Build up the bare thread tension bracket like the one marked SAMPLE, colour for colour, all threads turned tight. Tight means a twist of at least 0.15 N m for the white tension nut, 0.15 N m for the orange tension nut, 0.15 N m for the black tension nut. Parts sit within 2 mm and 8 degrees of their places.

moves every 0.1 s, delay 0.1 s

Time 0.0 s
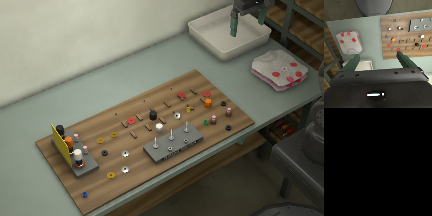C545 R570744596500600500417500445110e619652525

hold
B500505500
B500519500
B500534500
R496500497 B500543500
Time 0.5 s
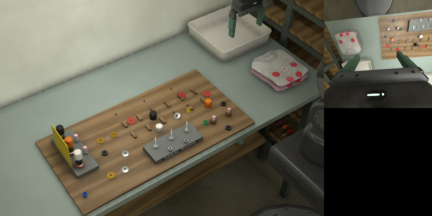C545 R562744590500600500417500445110e613652521

B500541500
B500529500
R503499501 B500512500
hold
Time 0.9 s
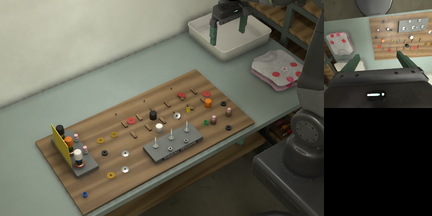C545 R552744584500600500417500445110e602652514

hold
hold
hold
hold
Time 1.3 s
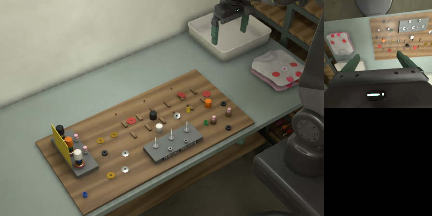C545 R553744585500600500417500445110e603652514

hold
hold
R497507504500506500500
R492517509500513500460
R487531516500519500460
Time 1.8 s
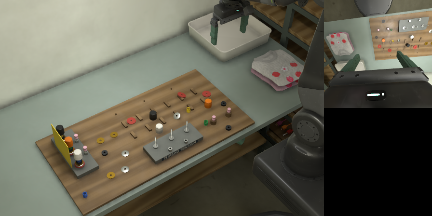C545 R551748586500600500412500453110e600653517

R485541520500525500460
R484547520500527500500
R485549518501527500460
R489550514501528500460
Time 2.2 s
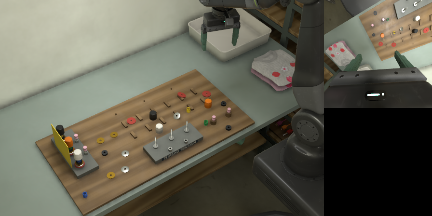C545 R545765594501600499401500485076e586658530

R492551511500528501476
R494551508501527501500
R496552506501527500500
R497553503500528500500
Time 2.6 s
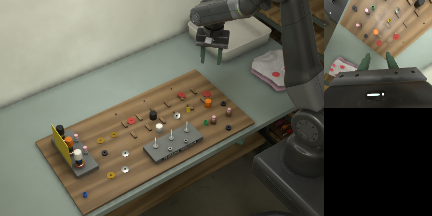C545 R541791599501600500405501532046e574666543

R498552503500527501500
R499545501501523501500
R500536500501518500500
R500525499500510500500
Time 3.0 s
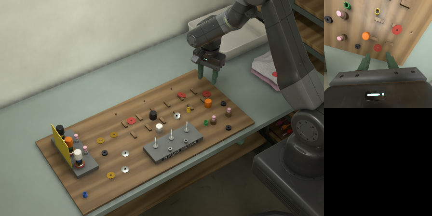C545 R540811600500600500422500563046e564676553

R501517500500504500500
R501509500
R501504499
hold
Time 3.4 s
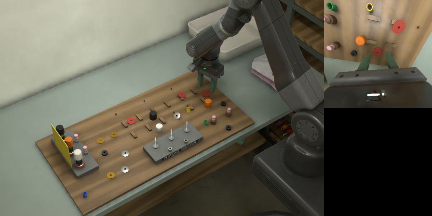C545 R540816600500600500425501566046e562680556

hold
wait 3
R501498499
hold
hold
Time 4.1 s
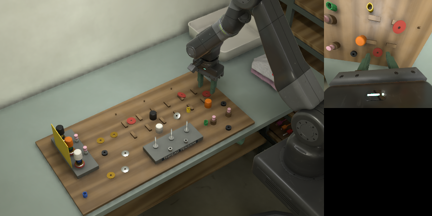C545 R540816600500600500424500566046e562679555

hold
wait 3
R502506500
R502512500
R502513500
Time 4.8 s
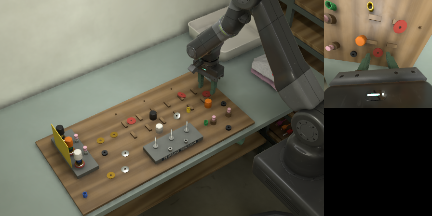C545 R541819600500600500424500566046e561681557

R501510500
R501507500
R501504499
hold
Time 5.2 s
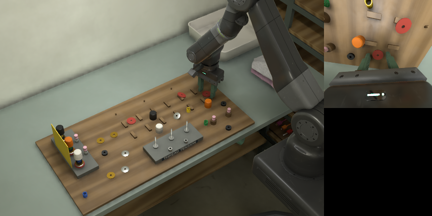C545 R541823600500600500424500566046e559683559

R500500499
R500500500500500500483
hold
hold
hold
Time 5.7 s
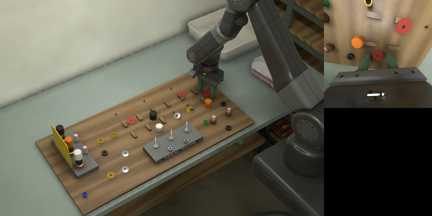C545 R541823600500600500424500566031e559683559

R501499499
hold
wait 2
R500490499500496501500
R500480497500492501500
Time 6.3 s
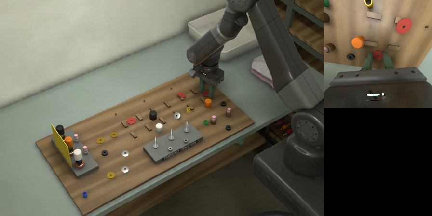C545 R541821600500600500423500564031e560682558

R498473491500487500500
R495471485500483500500
R492473479500481500500
R490478474500481500500
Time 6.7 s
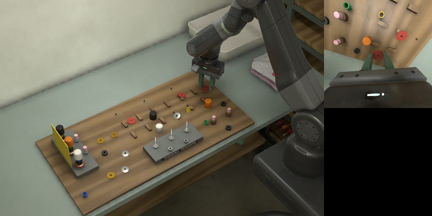C545 R538808593500600500409500540031e564674549

R488483471500482500500
R488487469500482500500
R487490468500481500500
R487492467500481500500
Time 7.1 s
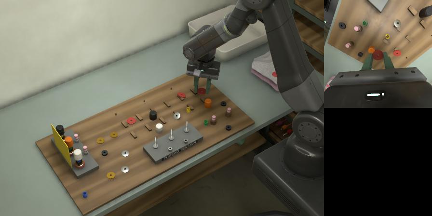C545 R533804581500600500401500517031e565669538

R487493466500482500500
R488495466499482500500
R487496467499481500500
R487496467500481500500
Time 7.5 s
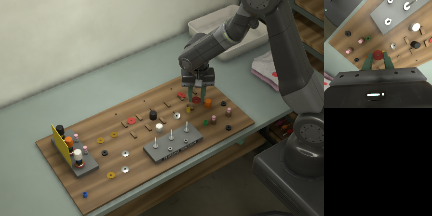C545 R527801566500600500401500488031e564666529

R487495466500482500500
R488496467499482500500
R490498472499484501500
R491500477500488501500
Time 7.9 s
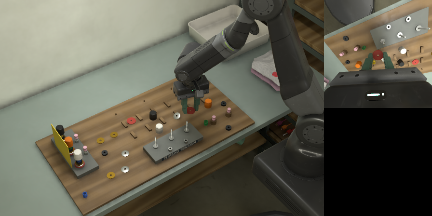C545 R521800551500600500408500460031e563665521

R494503484500493500500
R496506490500497500500
R498506495
R500503498
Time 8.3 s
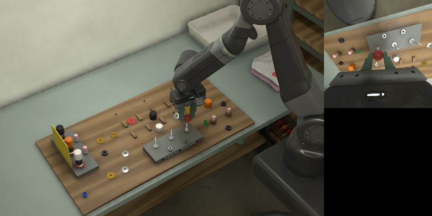C545 R519802547500600500410500456031e561666519

R502501500
hold
hold
hold
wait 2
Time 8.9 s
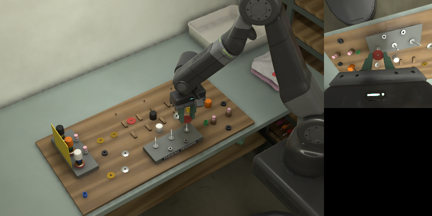C545 R519803547500600500410500456031e560666519

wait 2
R501502500
R502505500
R502507500
R502508501
R502513500
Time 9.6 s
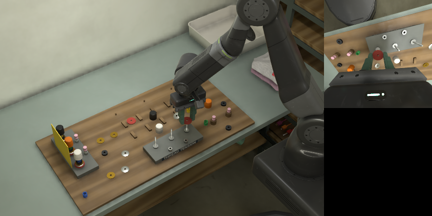C545 R520806547500600500410500456031e558668519

R501519500
R501520500
R501517500
R501512500
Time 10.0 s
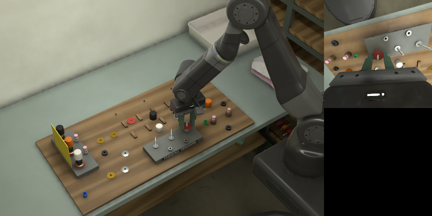C545 R520814547500600500410500456031e551672521

R501507500500500500511
hold
hold
hold
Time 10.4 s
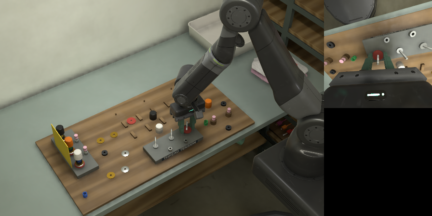C545 R520816547500600500410500456031e550674522

hold
hold
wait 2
R501492503499503501500
R501485507498507502504
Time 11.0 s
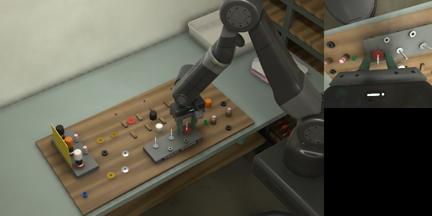C545 R520814548499600499409499459042e551673522

R501487518497514504500
R501494528496520505500
R500498533495523505500
R500499533494524505500
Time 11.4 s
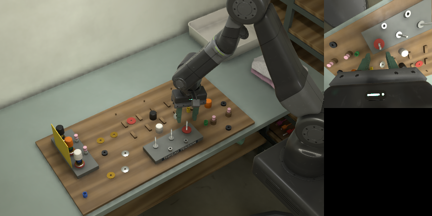C545 R519811560491599494401491489046e555672530

R500500532493524505500
R501500532493523505500
R501499533493523504500
R500498532492523503500
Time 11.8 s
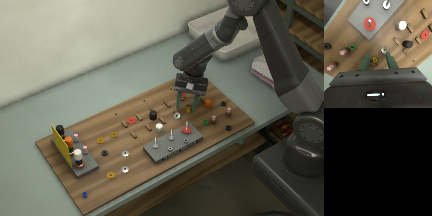C545 R519811575482598487404485525046e558674541

R500499532491523503500
R501499532491523503500
R501499532491522503500
R500499531490521503500
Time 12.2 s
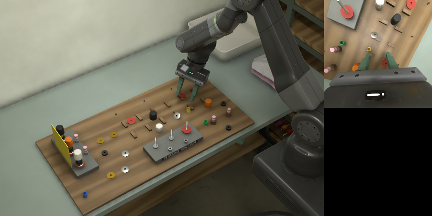C545 R519811587473595482417487555046e561678553

R500501528491518502500
R500503523493514501500
R501507515496508500500
R501509508499503500500
